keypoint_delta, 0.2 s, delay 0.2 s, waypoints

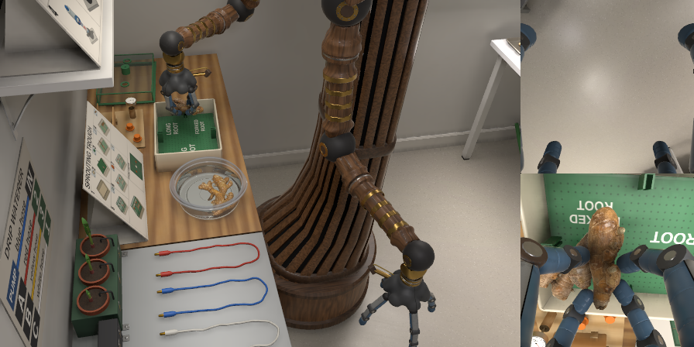R -261 1222 1632, 4 100 5, -55 7 -83, 40, tips 0 -40 178, 28 0 175, 2 19 176, -39 2 178. L 449 1422 897, 0 100 0, -21 0 98, 195, tips 0 110 179, 110 0 179, 0 -110 179, -110 0 179. Base. Camera 2138, 2 69 73, 100 -2 0

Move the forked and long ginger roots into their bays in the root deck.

R499500501499501483504499515t500507498i498500499m498494497r510498497 L500500500500500500500500500 B500499500
